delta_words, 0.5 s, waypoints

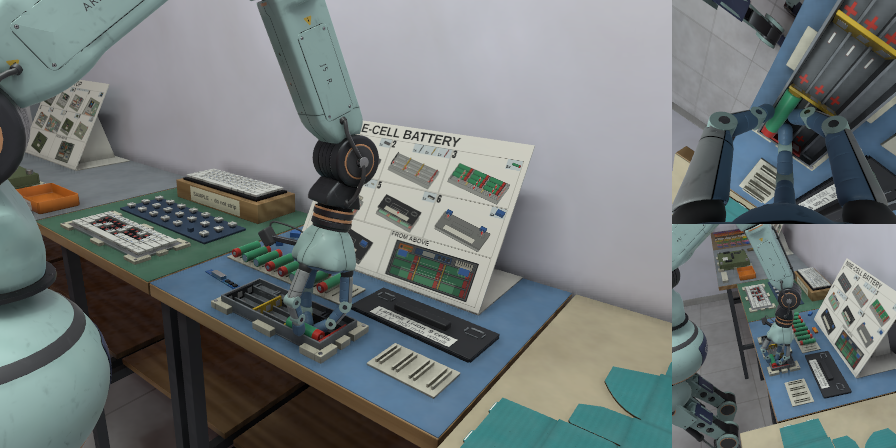R -32 413 695, -19 96 -21, 60 29 74, 16, tips 0 -21 147, 10 9 146, -11 8 145. Base. Camera 442, 1 34 94, 100 -2 0

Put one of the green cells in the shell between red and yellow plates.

R right 0 open 16t500498500i512503501m491503502 B500500500
